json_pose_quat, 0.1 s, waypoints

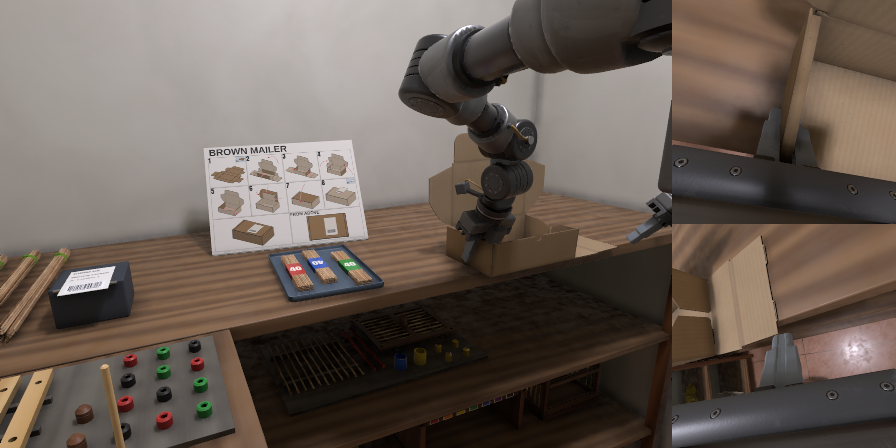R 476 -416 28, 57 39 -73, -3 -87 -49, 0. L 583 -3 27, 45 -3 -89, -5 -100 0, 9. Base. Camera -121 651 362, 88 -40 -26, -43 -90 -4
{"right": {"position": [0.476, -0.416, 0.028], "rotation": [0.236, -0.925, 0.090, -0.283], "gripper": 0.000}, "left": {"position": [0.583, -0.003, 0.027], "rotation": [0.008, 0.972, -0.023, 0.233], "gripper": 0.009}, "base": [0.000, 0.000, 0.000]}

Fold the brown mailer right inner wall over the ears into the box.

{"right": {"position": [0.486, -0.412, 0.006], "rotation": [0.247, -0.915, 0.103, -0.302], "gripper": 0.001}, "left": {"position": [0.584, -0.003, 0.025], "rotation": [0.006, 0.972, -0.021, 0.233], "gripper": 0.000}}
